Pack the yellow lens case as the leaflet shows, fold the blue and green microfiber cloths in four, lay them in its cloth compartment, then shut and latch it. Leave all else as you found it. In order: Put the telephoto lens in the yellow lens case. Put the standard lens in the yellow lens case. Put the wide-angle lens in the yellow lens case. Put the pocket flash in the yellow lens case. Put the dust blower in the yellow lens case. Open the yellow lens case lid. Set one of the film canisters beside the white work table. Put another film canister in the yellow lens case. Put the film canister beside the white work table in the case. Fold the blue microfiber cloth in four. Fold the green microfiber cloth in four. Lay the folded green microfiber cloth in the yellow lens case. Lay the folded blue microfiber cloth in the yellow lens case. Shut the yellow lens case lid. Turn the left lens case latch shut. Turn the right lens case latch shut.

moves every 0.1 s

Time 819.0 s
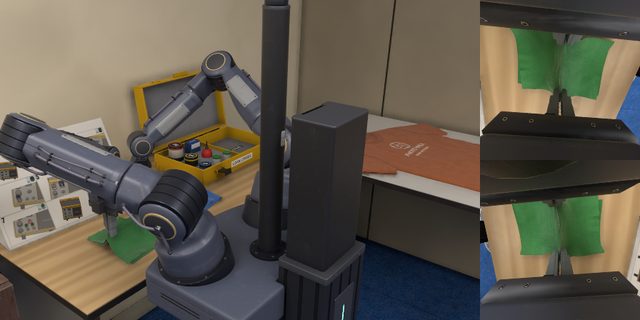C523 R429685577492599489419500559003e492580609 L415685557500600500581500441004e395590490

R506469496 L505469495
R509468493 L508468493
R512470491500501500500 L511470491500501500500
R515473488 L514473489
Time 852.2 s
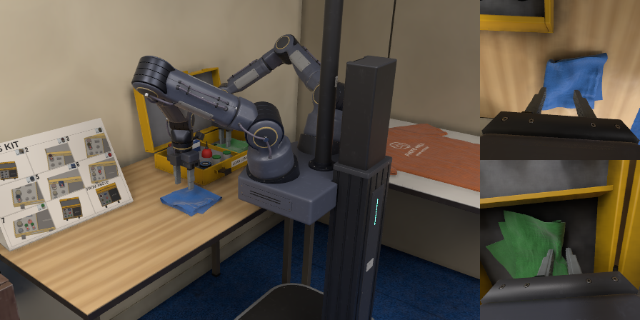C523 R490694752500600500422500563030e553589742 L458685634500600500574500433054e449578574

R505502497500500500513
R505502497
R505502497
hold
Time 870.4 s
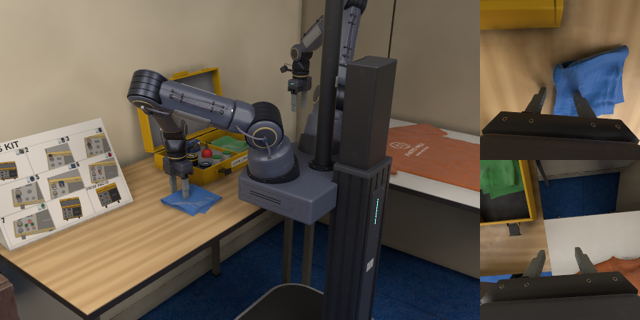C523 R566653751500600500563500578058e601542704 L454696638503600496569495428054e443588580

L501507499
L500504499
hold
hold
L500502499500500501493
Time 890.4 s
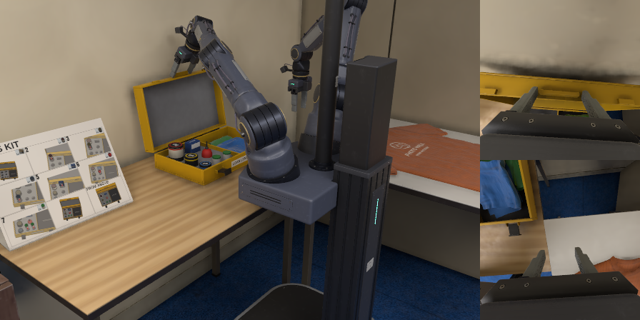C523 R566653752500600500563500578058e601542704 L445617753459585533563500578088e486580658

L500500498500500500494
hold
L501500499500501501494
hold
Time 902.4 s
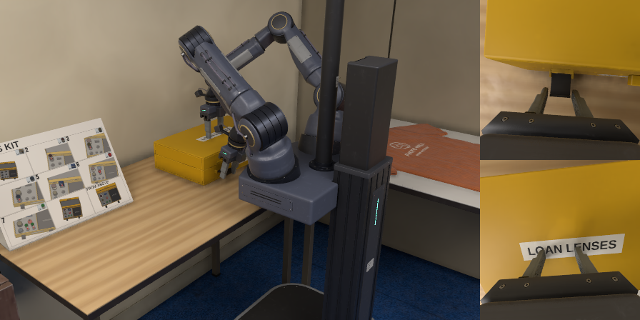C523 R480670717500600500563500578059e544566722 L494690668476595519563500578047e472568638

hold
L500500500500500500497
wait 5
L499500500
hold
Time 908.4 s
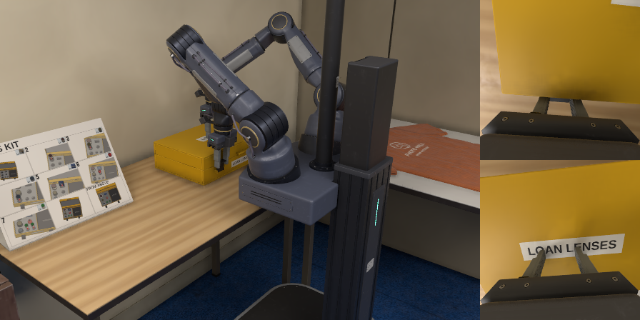C523 R480670717500600500563500578059e544566722 L488682673495600504563500578036e464566626

hold
hold
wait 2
L492499507501500502490
L492499507501500501500
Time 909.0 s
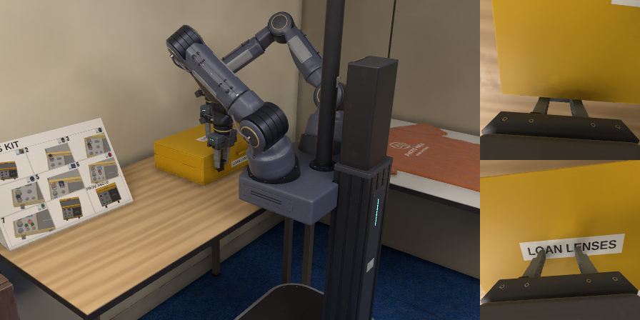C523 R480670717500600500563500578059e544566722 L488682673495600504563500578036e464566626

L492499507500500500500
L492499507500500500500
L492499507500500500500
hold
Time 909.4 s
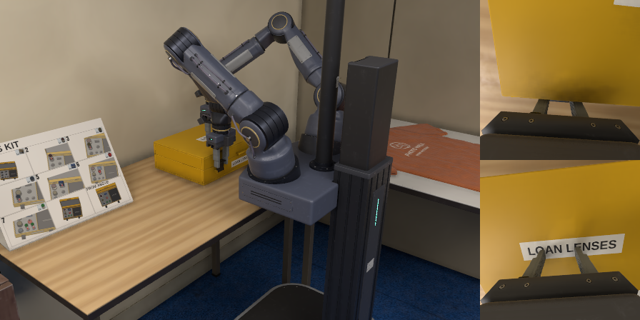C523 R480670717500600500563500578059e544566722 L488682673499600501563500578036e462567625

L492499506501500501500
hold
hold
hold
hold
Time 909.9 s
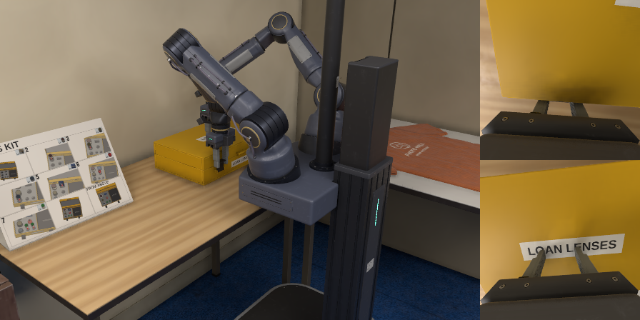C523 R480670717500600500563500578059e544566722 L488682673500600500563500578036e462568625

L492499506501500502500
L492500506500500501500
L492500506500500500500
L493500506500500500500
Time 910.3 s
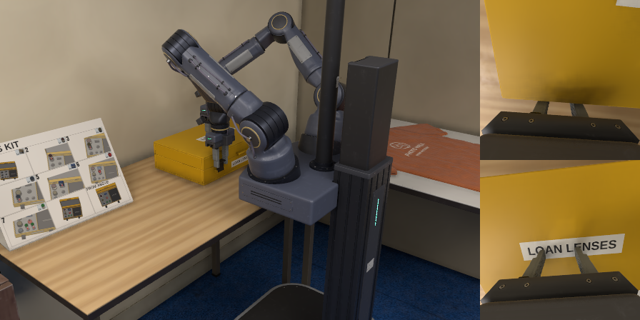C523 R480670717500600500563500578059e544566722 L488682673501600499563500578036e461569625

L493500506500500500500
hold
L492500506500500500500
hold
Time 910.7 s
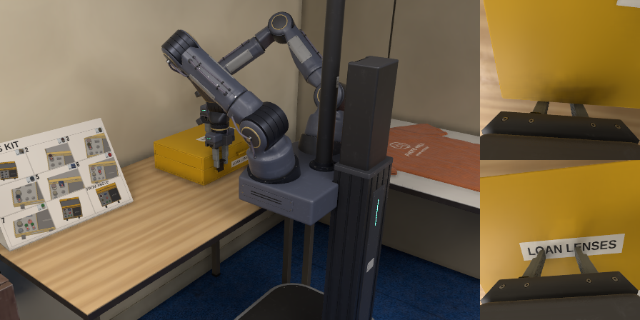C523 R480670717500600500563500578059e544566722 L488682673502600498563500578036e461569625

L492500506500500500500
hold
hold
L494500505
L496500504
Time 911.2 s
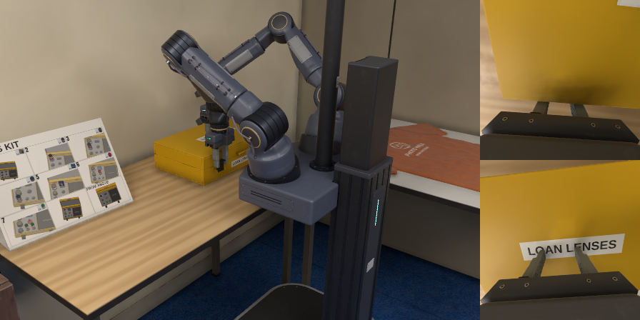C523 R480670717500600500563500578059e544566722 L488682673503600498563500578036e461569625

L497500503
L498500502500500501512
L499500501
hold
hold
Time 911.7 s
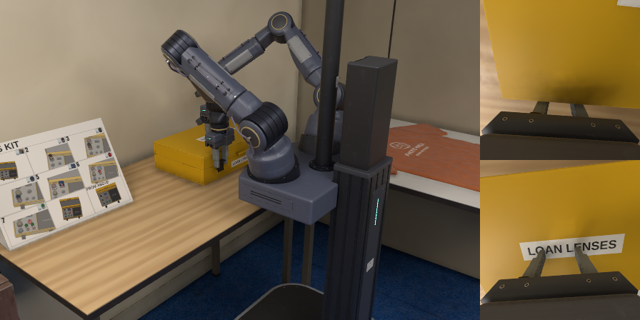C523 R480670717500600500563500578059e544566722 L488682673503600498563500578036e461569625

hold
hold
L499500500500500500508
hold
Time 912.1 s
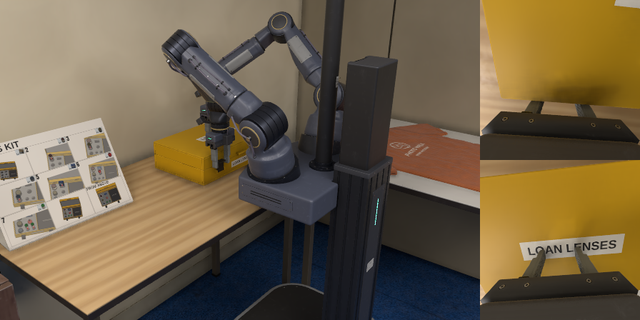C523 R480670717500600500563500578059e544566722 L488682673502600498563500578056e461569625

hold
L500499499501500501500
L501497498502500502500
L504492495503500503500
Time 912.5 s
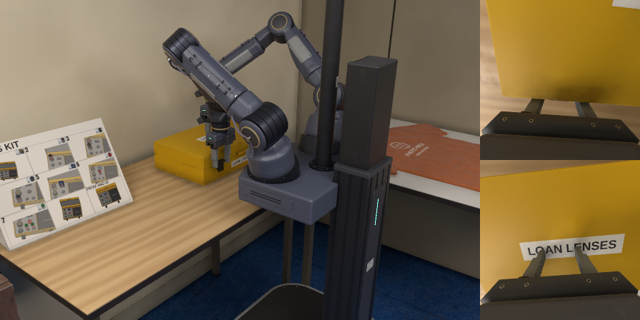C523 R480670717500600500563500578059e544566722 L488681673500600500563500578056e462568625

L506487494503500504503
L507482493503500504500
L507479494502500504500
L506479495
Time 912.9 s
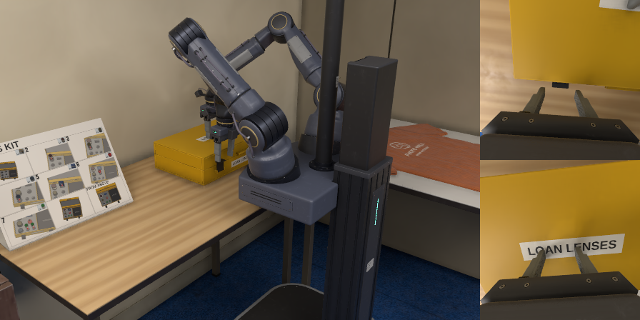C523 R480670717500600500563500578059e544566722 L491674671494600504563500578059e467560621

L504481497e503491487
L502489498
L500496499
hold
hold
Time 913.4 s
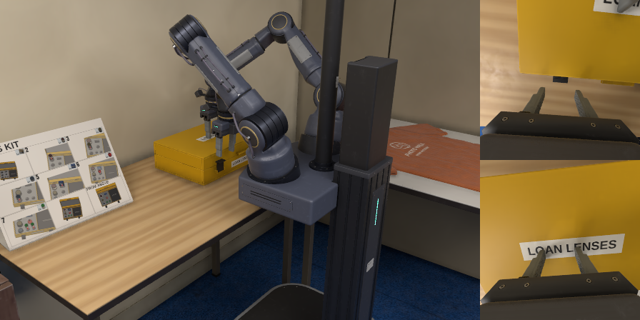C523 R480670717500600500563500578059e544566722 L492670670494600504563500578059e468557618

hold
hold
R501506500 L499497501
R501500501 L498494502
R503491503 L496491502500501499500
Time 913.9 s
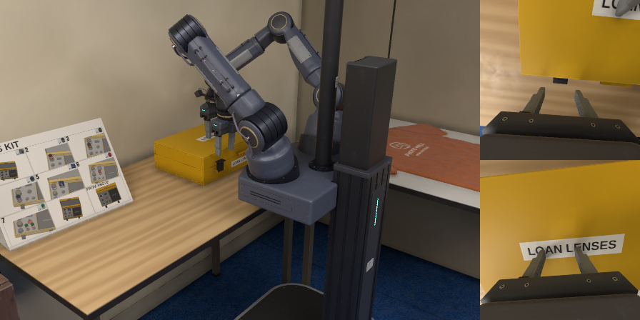C523 R480669717500600500563500578058e544566722 L491668671495600504563501578059e468557617

R508483506 L496489503
R521483514 L495489505
R533490524501500501500 L493490509499500500500
R539494531e535489511 L488494518499500499500
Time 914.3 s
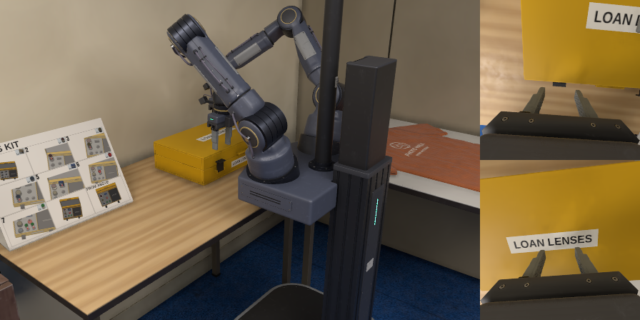C523 R490664724499600501563500577058e553561723 L488664674496600503563500577059e467557615

R540496530501500501500 L483497526499499498500
R541497528501500501500 L480499529
R544498523501500501500 L480499529499500499500
R547498513502500502500 L481499530e491519517
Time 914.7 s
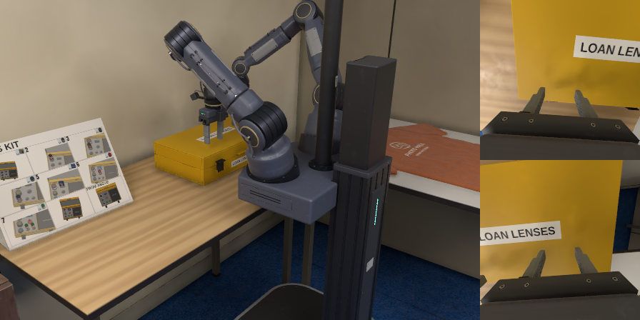C523 R508663735497600502563500578058e568556725 L480663686498600501563500578059e464562620

R548499503503500504500 L483500531499500499500
R546500490504500505500 L487500532499500499500
R543502481504500505500 L492500534499500499500
R541506475504500505500 L499501539
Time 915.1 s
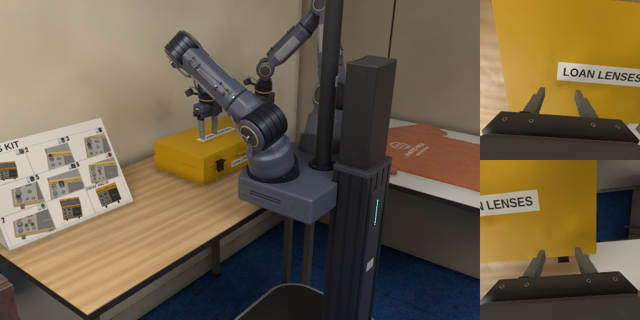C523 R527663731490599508563500578058e583548718 L475663701500600499563501578059e463570630

R537510475504500505500 L507502541
R530517480504500504500 L516502541
R521523485504500504497e491501500 L520502538
R512524490503500504500e480504506 L517504528
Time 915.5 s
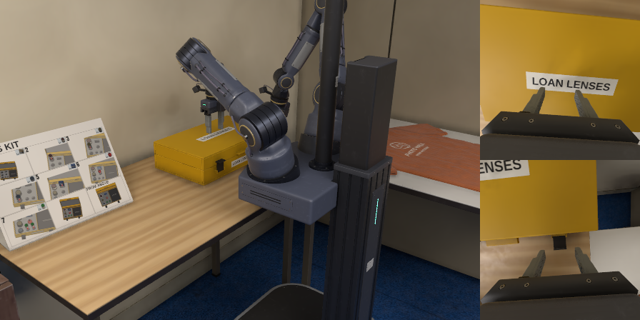C523 R538671723484598513563500578058e585544713 L482664718500600499563501578059e469577644

R507521493503500503500e478507509 L512506519
R505519494503500502500e485512517 L509506514501500500500
R505518495502500502500e496518525 L506507510
R504516496502500503500 L504508505
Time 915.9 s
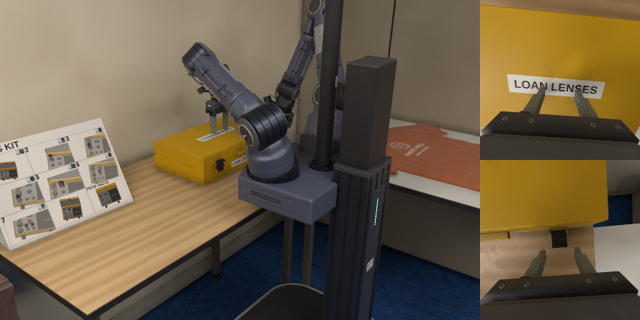C523 R540679721480597516563500578055e580549719 L485667723500600500563500578059e473582650

R502510497 L502506501
R500504499
hold
hold
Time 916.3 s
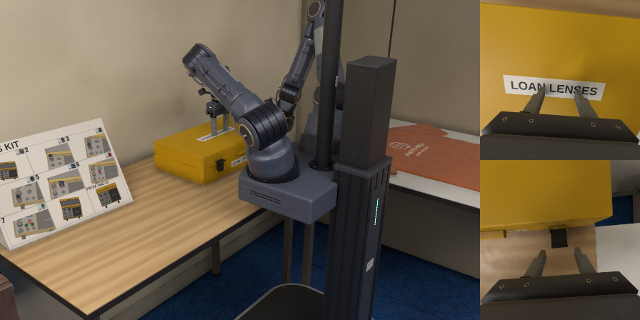C523 R540681721479596517563500578055e581553724 L485669724500600500563500578059e473583651

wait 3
L500499498
hold
hold
R500500499500500501497
R499505500 L501501499
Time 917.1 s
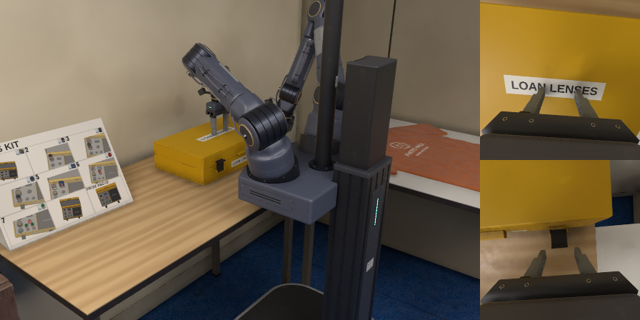C523 R540682721478596517563500578055e581553724 L485669724500600500563500578059e473583651

R498511500 L501504499
R497514501 L500506499
R496514502 L500505499
R497513502500500500493 L500507498
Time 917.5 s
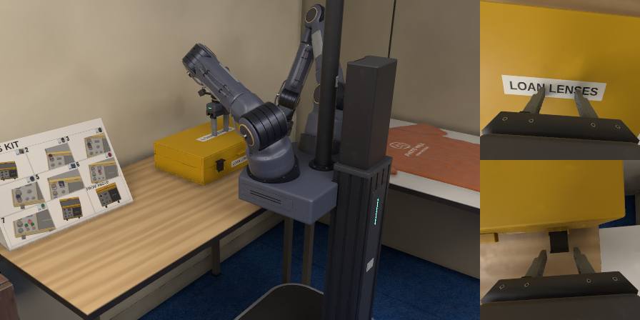C523 R539688722478596517563501578046e579560731 L486670724500600500563500578059e473583651

R498510501500500500491 L500509498
R498506500 L500510498
R499504500
hold
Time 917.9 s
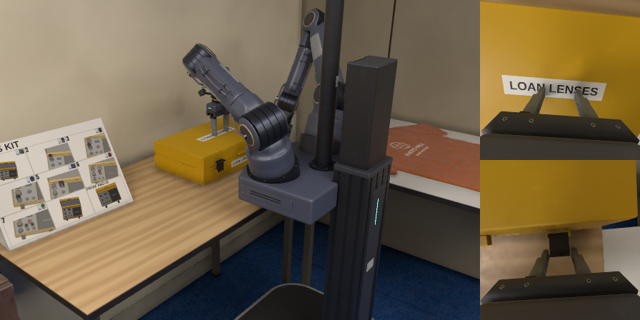C523 R538690722478596517563501578043e578564735 L486670724500600500563500578059e473583651

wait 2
R500499499500500500497
R500499499500500500496
hold
R500499499500500500497
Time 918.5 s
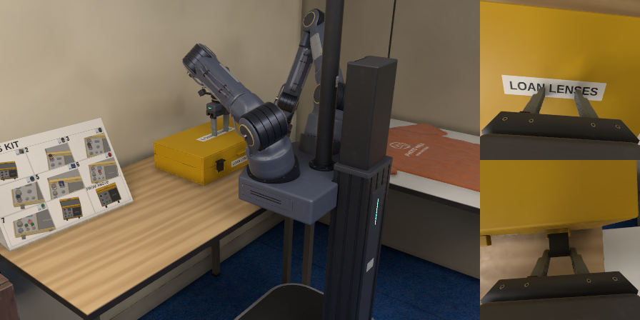C523 R538690722478596517563501578039e578564735 L486670724500600500563500578059e473583651

hold
R500499500501500500497
hold
R500499499500500500500
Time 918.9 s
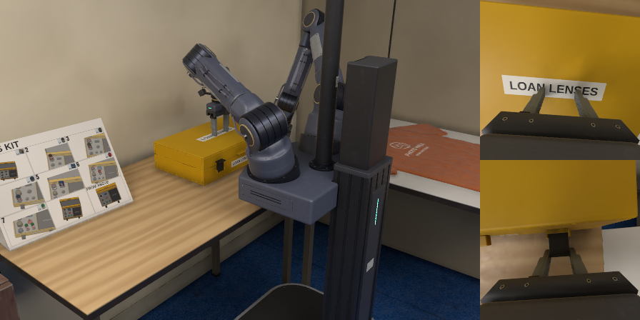C523 R538690722478596517563500578036e578564735 L486670724500600500563500578059e473583651

hold
hold
R500498499
R499495500
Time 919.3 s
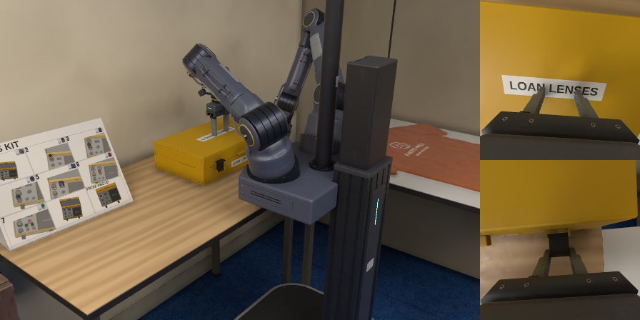C523 R538690722479596517563500578036e578564735 L486670724500600500563500578059e473583651

R499492500500500500500
R498490501500500500500
R497490502
R496490502500500500500
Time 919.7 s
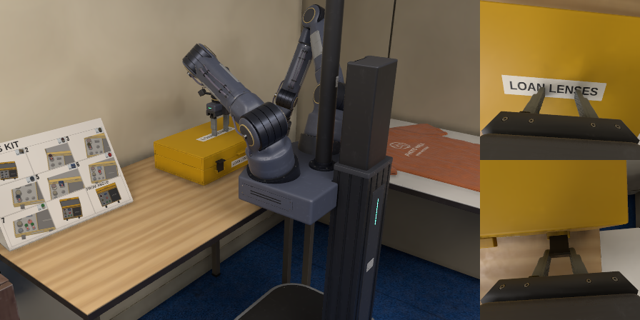C523 R537687723480597517563500578036e577560731 L486670724500600500563500578059e473583651

R495490503500500500500
R495491504500500500500
R494492504500500500500
R493492505500500500500
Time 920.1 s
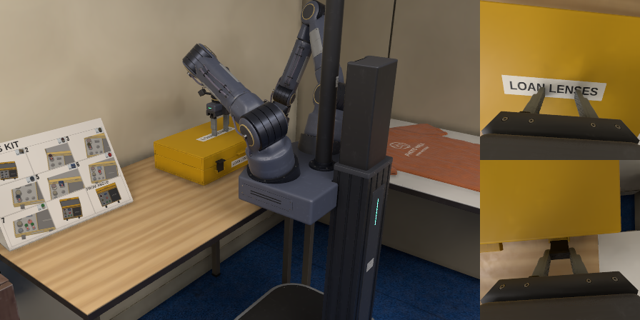C523 R536684724481597515563500578036e575556727 L486670724500600500563500578059e473583651

R493493505500500500500e492491488
R493494505
R493495505
R494496504
